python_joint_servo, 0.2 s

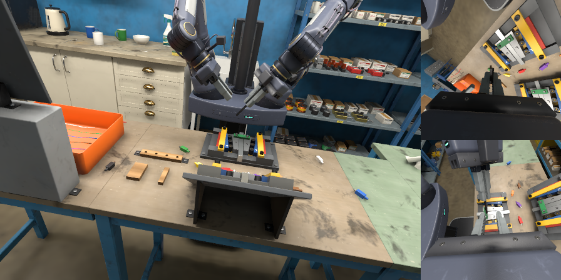R joints -31 24 -30 105 43 61 69, 432 -43 211, 0 71 -70, 100 1 0, 24. L joints -7 21 9 108 13 47 -40, 417 30 190, 2 -56 -83, 74 57 -36, 6. Torso joints 579. Base. Camera 1174 -26 487, -85 -6 -52, -14 99 10
right.servo_j([-0.541, 0.411, -0.521, 1.836, 0.752, 1.060, 1.203])
right.gripper.move(0.024)
left.servo_j([-0.128, 0.365, 0.162, 1.888, 0.233, 0.817, -0.702])
left.gripper.move(0.006)
torso.move(0.579)
base.move(0.000, 0.000, 0.000)

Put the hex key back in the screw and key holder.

right.servo_j([-0.541, 0.411, -0.521, 1.838, 0.752, 1.059, 1.202])
left.servo_j([-0.128, 0.375, 0.130, 1.885, 0.386, 0.800, -0.443])
left.gripper.move(0.000)
